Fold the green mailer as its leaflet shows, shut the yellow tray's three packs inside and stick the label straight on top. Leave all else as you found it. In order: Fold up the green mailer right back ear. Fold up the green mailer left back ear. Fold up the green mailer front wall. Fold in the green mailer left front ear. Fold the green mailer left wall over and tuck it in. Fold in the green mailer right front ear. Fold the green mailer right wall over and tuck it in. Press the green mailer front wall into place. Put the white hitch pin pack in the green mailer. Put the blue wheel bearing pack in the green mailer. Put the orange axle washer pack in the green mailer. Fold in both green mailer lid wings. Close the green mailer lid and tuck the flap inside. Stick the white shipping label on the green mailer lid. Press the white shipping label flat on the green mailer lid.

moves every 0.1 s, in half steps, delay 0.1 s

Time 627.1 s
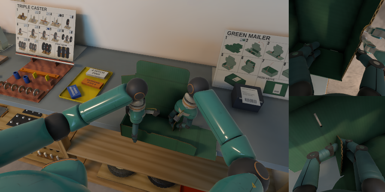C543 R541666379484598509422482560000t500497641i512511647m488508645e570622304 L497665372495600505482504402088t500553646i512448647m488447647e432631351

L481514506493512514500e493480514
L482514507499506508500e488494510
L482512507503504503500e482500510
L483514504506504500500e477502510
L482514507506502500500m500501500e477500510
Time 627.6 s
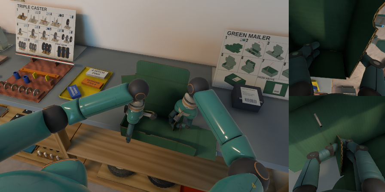C543 R542665379484598509422482560000t500497641i512511647m488508645e570622304 L492668373489599506474503403089t500553646i512448647m488446647e428628355

L487518506511500498500e474502509
L493528504522500494500e468506512
L497532503528500492500m500502500e465506512
L496536501529498491500e467506510
L496530501520498493500e477502507
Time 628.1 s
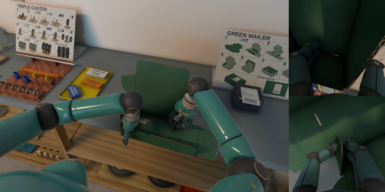C543 R542666379484598509422482560000t500497641i512511647m488508645e570622304 L490673374494596527474525407089t500553646i512448646m488446646e420629358

hold
L498514504498498501500m500504500
Li500501501
Rt500522487i500475487m500478489 Li500502501
R497530497494498500500t500511495i500487495m500489496 L498512507m500505501
R499524498t500499500i500500501m500499500
R498518501496500501500t500498500i500501500m500501500
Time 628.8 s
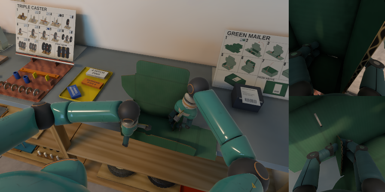C543 R542666379484598509422482560000t500497641i512511647m488509645e570622304 L490674373496595532475530408089t500553646i512447646m488447646e418629358

R498510504497500500500t500497500i500502499m500502499 Li500502501
R500494506500500500500t500497500i500503499m500503499 L498512504m500505500
R501488504502500499500t500489502i500509499m500509500 Li500503501
R501476504t500476503i500516500m500517501
R500458503t500469503i500522500m500524501 Li500503502
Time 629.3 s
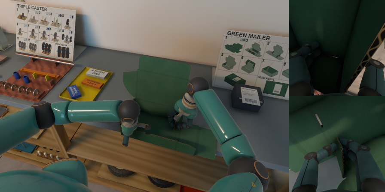C543 R542664379485598509422483560013t500487643i512518647m488516645e570621304 L490674374496595532475530408088t500553646i512447646m488449646e418629358

R500448500t500473502i500522500m500524501 Lm500503501
R500446500 Li500504502
R493450504498498501500t500493500
R478452508499494498500
R461466516496490495500 Lm500502500
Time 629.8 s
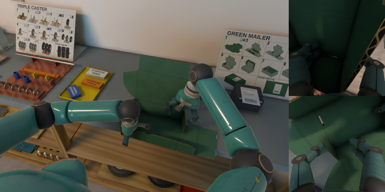C543 R540650380485598509421483559069t500456646i512542647m488542647e569614308 L490674374496595532475530408088t500553646i512447647m488449647e418628358

R443484523496486493500i500501500e466476543
R431496528496484493500e460468545 Li500505501
R431498528496484493500e455470546 Lm500501500
R431496528496484493500
R431498528495484491500
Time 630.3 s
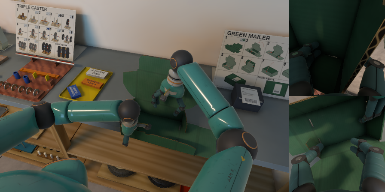C543 R524645386491599504413490548070t500456645i512542647m488543647e558607320 L490674374496595532475531408088t500553646i512447647m488449647e418629358

R431496528498482491500 Li500506501m500501500
R431496528498482491500
R436500526496484493500
R442504524496486493500
R458516518499490496500 Li500507501
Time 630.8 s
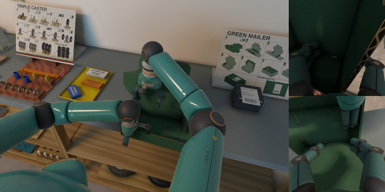C543 R506644393498600500406498534070t500456645i512543647m488543647e540602330 L490674374496595532476531408088t500553646i512447647m488449647e418629358

R479524510 Lm500500499
R497524503500498500500
Li500507501
R498504501500500500500 Li500508500
Lm500500501
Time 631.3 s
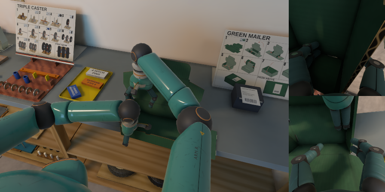C543 R502647395500600499405500531070t500456645i512543647m488543647e537604331 L490674374496595532476531408088t500553646i512447646m488449646e418629358

R501502502
hold
Li500509501
Lm500499500
Li500509502
hold
Li500510502
hold
R501504502
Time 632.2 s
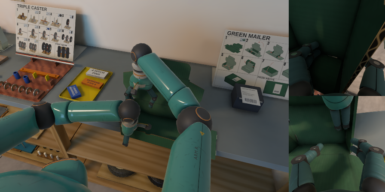C543 R502647395500600499405500531070t500456645i512543647m488543647e537604331 L490674374496595532476531408088t500553646i512447646m488448647e418629358

R501514504 Li500511502
R500524506 L498514501
R498528504 L498520501
R501526502 L498524501
R504528502 L500524500i500512502
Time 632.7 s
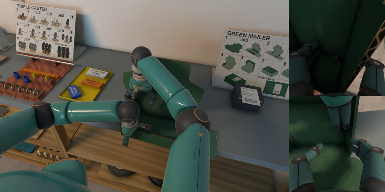C543 R502651395499600500405499531070t500456645i512543646m488543646e537605331 L490674374497594533476532408089t500553646i512446646m488448647e418629358

R504532502
R506532500
L500522503491502505500
Li500514501
Ri500499502m500499502 Li500515501m500501500
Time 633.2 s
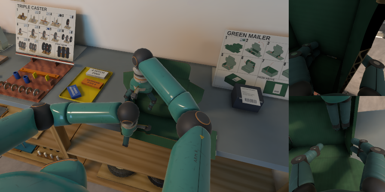C543 R501652395497600501405496530071t500456645i512544646m488544646e538607330 L490675374497594535476533409090t500553646i512445646m488447647e417629358

hold
R506530500 Li500516502m500502500
R506534500 Li500517502
R506540500i500499502
R506542500m500499502 Li500518502
Lm500502500
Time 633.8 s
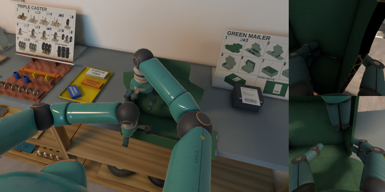C543 R501652395495600502405495530070t500456645i512543646m488543646e538607330 L490675374497594535476533409090t500553646i512445646m488447646e417629358

R508542501 Li500519503m500503501
hold
Li500520502
R507544499i500500503 Li500521502
R507546499m500500503 Lm500503500
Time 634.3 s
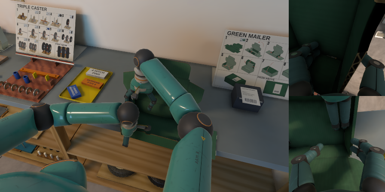C543 R501652395494600502405494530070t500456645i512543646m488543646e539607330 L490675374497594535476533409089t500553646i512445646m488448647e417629358

R507550499 Li500522501
hold
Rm500501502 Li500522501
Li500523501
hold
R507546502m500502502
R507530502 Li500524501
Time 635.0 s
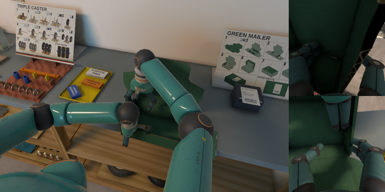C543 R501652395493600503405493530069t500456645i512543646m488542647e539608330 L490675374497594535476533409089t500553646i512446646m488448647e417629358

R505512503493504485500
R504498505i500500502
R504488505 Lm500501500
R504488505 Li500524501
R504498502i500499499m500499499
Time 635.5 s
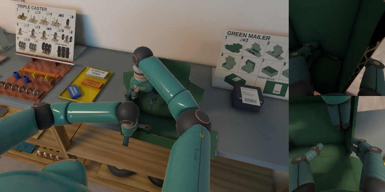C543 R502649396499600500405499532071t500456645i512544649m488544648e537605331 L490674374498594535476533409087t500553646i512448647m488450647e417629358

R503510500i500499498 Li500522500m500498499
R503518500i500500498m500499498
R501522502 Li500521500m500497500
R503524500 Lm500496500
R504530499 Lm500496500
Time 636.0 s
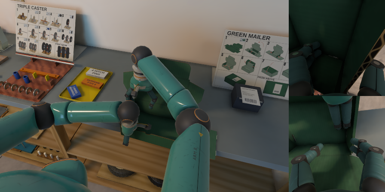C543 R502650396500600500405499532070t500456645i512543646m488543646e537605331 L490674375497594535476533409086t500553646i512449647m488450647e418629358

R506534500 Li500520500m500496500
Rm500500501 Lm500496500
R506532500 Lm500496500
Ri500500502 Lm500496500
Rm500500502
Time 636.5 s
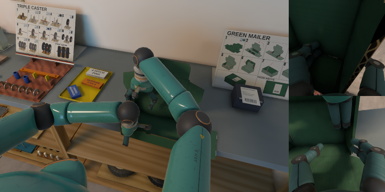C543 R502651396497600501405497531070t500456645i512543645m488543645e538606330 L490674374497594534476533409088t500553646i512447646m488449647e418629358

hold
Lm500496499
hold
Ri500501502m500501502 Li500523501
R506536500
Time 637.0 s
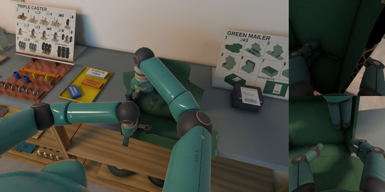C543 R502651396496600502405496531070t500456645i512543646m488543646e538606330 L490675374497594535476533409088t500553646i512447646m488448647e418629358

R507542499
R507544499i500501502m500501502
Li500524501m500498500
hold
hold
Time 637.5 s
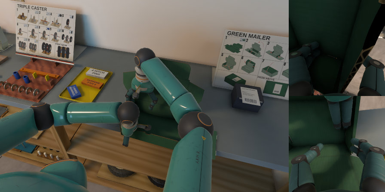C543 R502651396495600502405495531070t500456645i512543646m488543646e539607330 L490675374497594535476533409089t500553646i512447646m488447646e417629358

R506546500 Li500525501
R506550500
hold
Li500526501m500499500
hold
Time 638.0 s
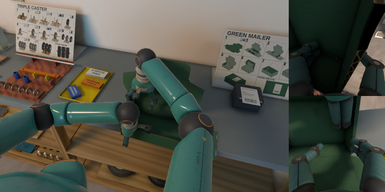C543 R503651396494600503405494531070t500456645i512543646m488543646e539607330 L490675374497594535476533409089t500553646i512446646m488447647e417629358

Ri500500503
Li500527500m500500499
hold
hold
Li500527500
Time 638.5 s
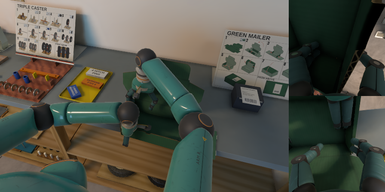C543 R503652396494600503405493531070t500456645i512543646m488543647e539607330 L490675374497594535476533409089t500553646i512447646m488448646e417629358

Rm500501502
Rt500502500i500499502m500499502 Li500528500
R503528500t500510500i500490500m500490500 L502518499m500500501
R500502500t500512500i500488500m500488500 L505512496
R513480494t500512500i500488500m500488500e497474505 L509506495
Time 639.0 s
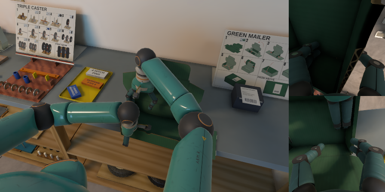C543 R502651396496600501405496531058t500464646i512538647m488539647e538607330 L490674374497594534476533408087t500553646i512448647m488449647e418629358

R536462487t500505500i500494500m500489500 L509502492
R565464478499498496500t500504500i500495500m500495500 L511500488m500498500
R589486471t500504499m500497499e568490468 L509498489i500517499m500497500e511484501
R584502472504496499500t500501500i500499500m500499500e578492459 L509476495489508496500i500510499e496464514
R562508473513490500500i500498500m500499500e576500453 L506442500482518489500i500502499m500497499e479458521
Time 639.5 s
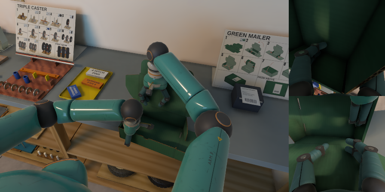C543 R520644390500600502405499530040t500471645i512529647m488528646e553602324 L493670373498595530474529408077t500553646i512470647m488448647e420625360

R534508478514490501500e557506459 L503436503484520487500i500485500m500499499
R514512488 L500472500i500479501m500501500
L500500500i500482500m500501500
R500510503498500501500 Li500489499
R500508500 Li500495499
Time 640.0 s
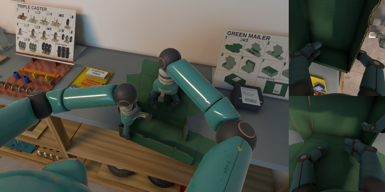C543 R524644387499600509403497525040t500471646i512528647m488528647e560602319 L493661373506597524467524409087t500553646i512450647m488448647e417620362

hold
hold
R516502491508494501500 L502472509491508492500
R534506481517488501500 L505444515484516485500
R542508475520486501500 L507436518481518482500
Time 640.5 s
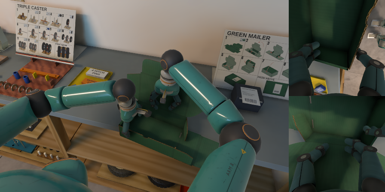C543 R528644385498599516402495521040t500471646i512528647m488528647e566603314 L494654375512598518463521409088t500553646i512448647m488448646e415618363

R540514476518486503500 L507448520479518481500
R540510479518486503500 L513468539475512480500
R540508476520486501500 L517498554470506481500
R542508475521486503500 L522532550473502481500
R544510475521486503500 L522556534479500481500
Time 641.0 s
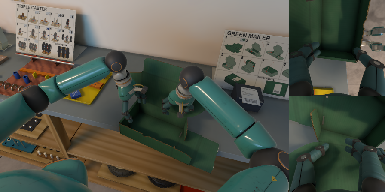C543 R539645379494594534401491506040t500471646i512528647m488528647e579607297 L498649384531595493457507410088t500553646i512448647m488448646e414617364

R544516478520486501500 L517576514486500483500
R540522482518488500500 L513586502493498485500
R528540492514492501500 L509578498496498490500
R514556501 L506562498498498494500
R508562509 L502548499
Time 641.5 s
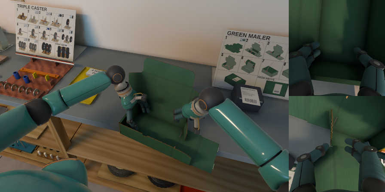C543 R547653376489588546401490496040t500471646i512528647m488528647e586611283 L502667386542590486459505409088t500553646i512448647m488448646e413629360

R501560510 L500540500
R487536509494510505500 L497530500
R474512507488522510500 L497530500
R467498510484528512500
R462498514484528512500
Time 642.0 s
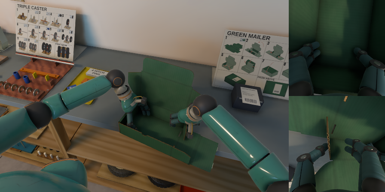C543 R543660378490591541402484510042t500469646i512528647m488528647e582615288 L502669386542589485459505409088t500553645i512448647m488448646e413629359

R455500521489524509500t500502500
R450498530497516505500t500504499 Lm500500501
R452500542506500498500t500505499
R460502548512484490500
R476504542512476487500
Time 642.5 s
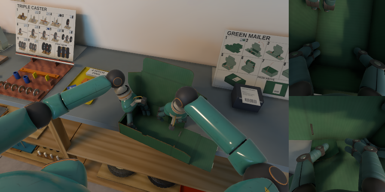C543 R531661386492591540403484517040t500471645i512528647m488528647e575618300 L502669386542589486460504409087t500552645i512448647m488446646e413629359

R489504536512474487500 Lm500502501
R496502522508482491500 L497530497
R501500507503494497500 Lt500505501m500504501
R511496488497508505500 Lm500505501
R523494472491518511500 Lt500507501m500506501
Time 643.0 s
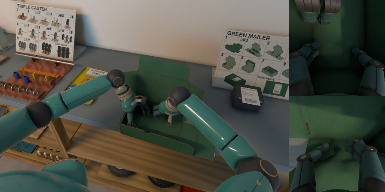C543 R530661389492590543401488508039t500472645i512528647m488528647e574618301 L502669386543589485460504408085t500549646i512448647m488445646e413629359

R533494461488522513500t500500501 Lt500507500m500506501
R538496459489516512500 Lt500508500m500506501
R550500463498498504500t500499501 Lt500509500m500507501
R555500471505484496500t500499500
R537500484505486496500 Lt500509500m500507501
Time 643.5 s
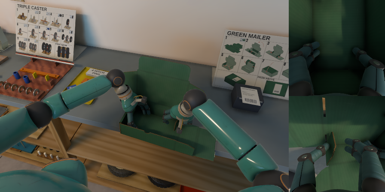C543 R541660378490591540402483514039t500472646i512528647m488528647e581616290 L503669386543589485460504409086t500551646i512448647m488447647e413629359

R512500495 Lt500509500
R501502502
hold
L495530494503500503500t500509499
hold
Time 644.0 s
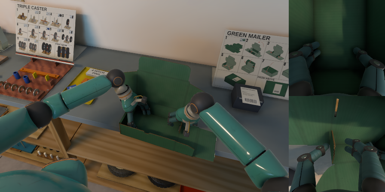C543 R543661377489591540402483511040t500471646i512528647m488528647e582616288 L503669386543589486460505409087t500553646i512448647m488449647e413629359

hold
R502462490503496497500t500496500i500504500m500504500e512472490 Lt500507500m500504500
R505426475505492496500t500488500i500512500m500512500
R507424465502500506500t500481500i500519500m500519500 Lt500506500
R507446462496512520500m500516500 Lm500502500
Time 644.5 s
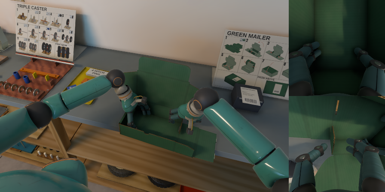C543 R543649373488590542402483509061t500460646i512538647m488538647e586609284 L503669386543589486460505409088t500554645i512448647m488450647e413629359

R508468464492520525500
R508484469491524526500 Lt500505500
R508492472492524528500 Lm500502500
R508492472492526528500 Lm500501500
R508492472489526528500
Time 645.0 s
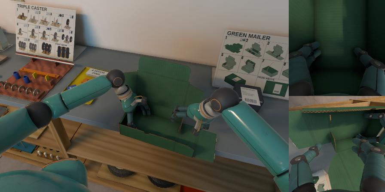C543 R545643363475588540413461531079t500452646i512547647m488548647e590606273 L503669386543589486460505409088t500554645i512448647m488449647e413629359

R506492474489524528500
R506492474492524528500
R508494472492524528500 Lt500505501m500501501
R508494472492524528500
R508494472491524526500 Lm500500501
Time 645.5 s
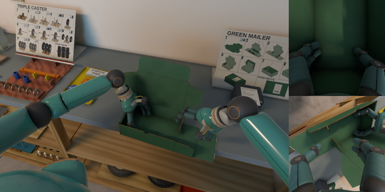C543 R546640355462583541436444552079t500452646i512547647m488548647e592603262 L502669386543589486459505409088t500554646i512448647m488449647e413629359

R508496472491526526500 Lt500505500
R506502474491524526500
R506526479493520522500
R507544486496514517500 Lt500504499
R503534495498508510500 Lm500499500
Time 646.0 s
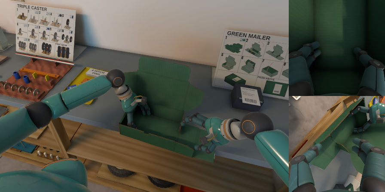C543 R547644349453576545460437567079t500452646i512547647m488548647e592602250 L502669386543589486460505409088t500553646i512448647m488449647e413629359

hold
L496530498
R501502502
R500508503
R490532504500502500500e500508503 Lt500504501
R481556509500506500500
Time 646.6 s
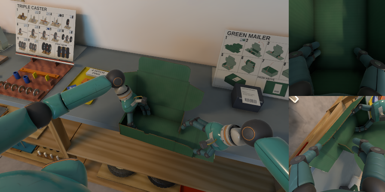C543 R547647349453576545462436567079t500452646i512547647m488548647e592603250 L503669386543589486460505409088t500554645i512448647m488449647e413630359

R486554523497506503500 Lm500498500
R497536539494506502500
R504520557491506502500 Lt500504500
R504506565491506505500
R494502569488508508500
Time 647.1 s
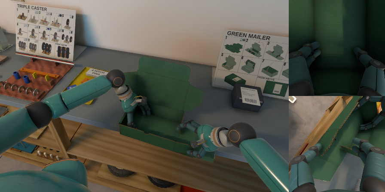C543 R545657358454577544468439572080t500451646i512547647m488548647e590614262 L502669386542589486459504409088t500553646i512448647m488449646e413630359

R482504568482510510500
R467506560478514511500 Lm500498500
R457506551475516511500
R453506535474516512500
R455506521471514512500
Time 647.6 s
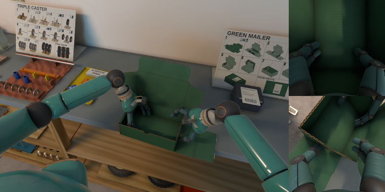C543 R537658373450580535482452586080t500450646i512547647m488548647e584619282 L502669386542589486460505409088t500553645i512448647m488449646e413630359

R457508505469512513500 Lm500497500
R461508497466510513500t500501499
R464510489466508513500
R470510486468506512500
R484508490480502507500
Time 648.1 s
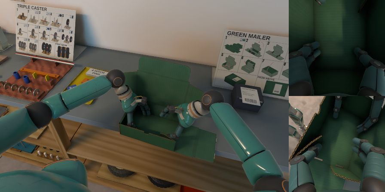C543 R526660372443581515496478598078t500452645i512547647m488548647e579620292 L502669386542589486459505409088t500553645i512448647m488448646e413630359

R497502497496500501500 Lt500503501m500497501
R511498504513498497500t500497501
R526496509525494492500t500496501
R536496511528494489500 Lm500496500
R537496513531494489500t500498500e518490469 Lt500503500
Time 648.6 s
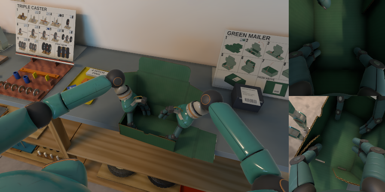C543 R529659372445581519493472596080t500451646i512547647m488548647e581620289 L502669386542589485459505409088t500553646i512448647m488449647e413630359

R538494507531492489500 Lm500496500
R538494499529490488500
R542498487526488488500t500501500 Lm500495500
R544498481525488489500
R529498488515492493500
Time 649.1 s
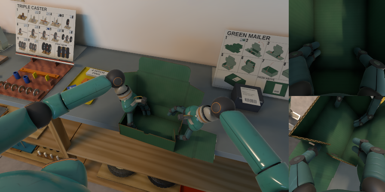C543 R539657372451579536480449584080t500450646i512547647m488548647e586617277 L502669386543589486459505409088t500553646i512448647m488449647e413629359

hold
R501502504500500500500 Lm500495499
hold
R501502502500500500500
hold
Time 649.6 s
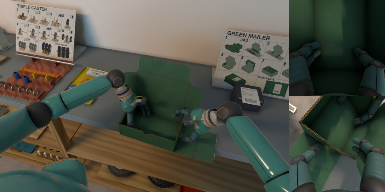C543 R542657370452579539477446581080t500451646i512547647m488548647e587617276 L502669386542589485459504409088t500553645i512448647m488448646e413629359

R506498500t500504500i500496500m500496500 Lt500503500m500495500
R528478486502502499500t500505500m500495500
R550460472505508496500m500496500
R548474458511516491500i500498500
R535502449517522486500t500509499i500492499m500493499
